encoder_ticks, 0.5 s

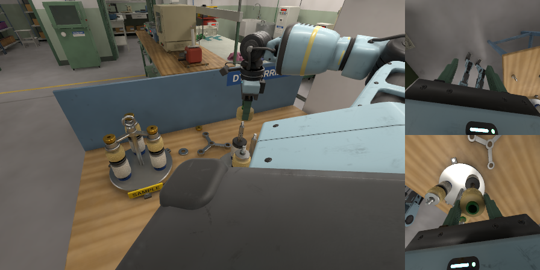R joints 85 123 -64 109 -76 88 -27, 211 -633 257, 0 0 -100, 28 -96 0, 50. L joints 126 56 -81 120 -73 104 -96, 398 253 317, 0 1 -100, 31 -95 -1, 64. Torso joints 449. Base. Head -66 38. Camera 124 -79 576, 32 -72 -61, -91 -41 0
3012,3446,1316,3286,1188,3048,1740,50,3478,2685,1128,3409,1222,3234,959,64,449,0,0,2048,1299,2478

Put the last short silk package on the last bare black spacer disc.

3005,3438,1266,3296,1170,2993,1746,49,3478,2686,1128,3409,1222,3234,959,64,449,0,0,2048,1299,2478
